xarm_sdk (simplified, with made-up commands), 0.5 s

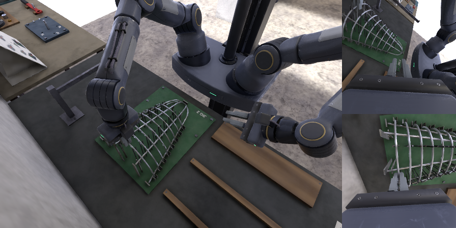R 608 -6 142, 1 1 -100, -100 0 -1, 4. L 358 210 211, -7 -86 -51, -87 -20 45, 13. Base. Camera 720 299 684, -43 -40 -81, -66 75 -1
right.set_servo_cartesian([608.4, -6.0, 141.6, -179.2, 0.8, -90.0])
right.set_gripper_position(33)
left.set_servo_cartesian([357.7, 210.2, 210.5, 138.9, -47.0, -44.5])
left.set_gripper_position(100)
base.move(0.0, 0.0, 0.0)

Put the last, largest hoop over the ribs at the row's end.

right.set_servo_cartesian([608.4, -6.1, 141.8, -179.3, 0.7, -90.0])
right.set_gripper_position(149)
